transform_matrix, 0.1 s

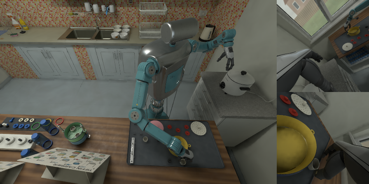R 539 -332 55, 19 -18 -96, 69 73 0, 31, tips 15 15 124, 15 78 125, 7 44 74. L 319 340 401, 0 0 -100, -88 48 0, 96, tips 15 12 123, 21 -106 124, 4 -106 125. Base. Camera 501 -707 991, -51 44 -74, 66 75 0
right matrix: -0.702 0.686 0.193 0.539 0.662 0.728 -0.180 -0.332 -0.264 0.001 -0.965 0.055; gripper: 0.031; thumb: 0.015 0.015 0.124; index: 0.015 0.078 0.125; middle: 0.007 0.044 0.074
left matrix: -0.478 -0.878 -0.002 0.319 -0.878 0.478 0.002 0.340 -0.001 0.002 -1.000 0.401; gripper: 0.096; thumb: 0.015 0.012 0.123; index: 0.021 -0.106 0.124; middle: 0.004 -0.106 0.125
base: 0.000 0.000 0.000

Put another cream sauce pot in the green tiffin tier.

right matrix: -0.702 0.686 0.194 0.539 0.662 0.728 -0.180 -0.332 -0.265 0.002 -0.964 0.040; thumb: 0.016 0.015 0.124; index: 0.015 0.079 0.125
